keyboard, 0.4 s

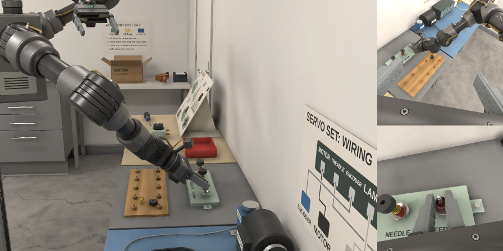R 55 534 1163, 78 61 12, 16 0 -99, 16. L -302 79 1402, 43 58 -69, -85 0 -53, 110. Camera 1389, 0 28 96, 100 -1 0

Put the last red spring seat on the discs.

R> f7 z13
